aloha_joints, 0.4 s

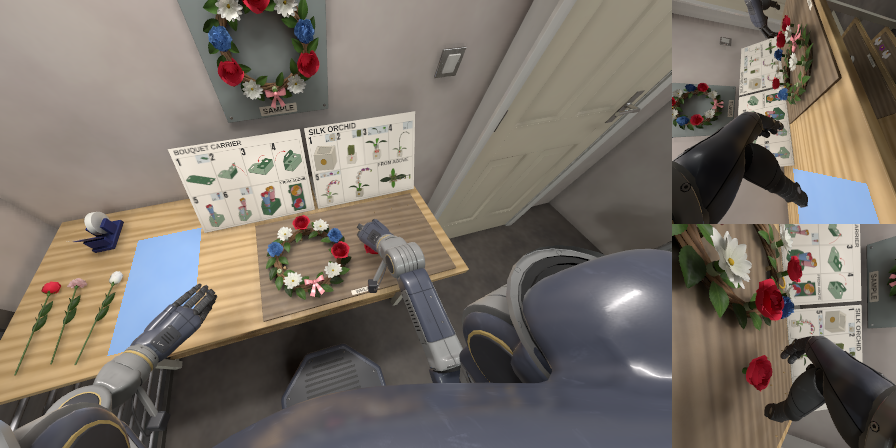R joints -10 -16 9 116 -1 -49 -45, 426 -241 88, 34 -48 -81, 82 58 0, 74, tips 15 2 124, 24 91 125, 6 91 125, -10 40 66, -22 39 59. L joints 13 -30 33 124 70 -72 -122, 324 291 135, 64 24 -73, -44 89 -9, 96, tips 15 12 123, 21 -106 124, 4 -106 125, -13 -107 122, -28 -104 102. Torso joints 708. Base. Head -15 55. Camera 101 -19 708, 55 -15 -82, -26 -97 0
[0.229, -0.531, 0.574, 2.161, 1.216, -1.262, -2.137, 1.00, 0.015, 0.012, 0.123, 0.021, -0.106, 0.124, 0.004, -0.106, 0.125, -0.013, -0.107, 0.122, -0.028, -0.104, 0.102, -0.168, -0.288, 0.165, 2.017, -0.016, -0.864, -0.791, 0.77, 0.015, 0.002, 0.124, 0.024, 0.091, 0.125, 0.006, 0.091, 0.125, -0.010, 0.040, 0.066, -0.022, 0.039, 0.059, 0.708, 0.000, 0.000, 0.000, -0.263, 0.960]

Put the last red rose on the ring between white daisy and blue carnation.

[0.229, -0.532, 0.574, 2.161, 1.216, -1.262, -2.138, 1.00, 0.015, 0.012, 0.123, 0.021, -0.106, 0.124, 0.004, -0.106, 0.125, -0.013, -0.107, 0.122, -0.028, -0.104, 0.102, -0.142, -0.209, 0.266, 1.898, 0.246, -0.961, -0.915, 0.77, 0.015, 0.003, 0.124, 0.024, 0.091, 0.125, 0.006, 0.091, 0.125, -0.010, 0.040, 0.066, -0.021, 0.039, 0.059, 0.708, 0.000, 0.000, 0.000, -0.263, 0.959]
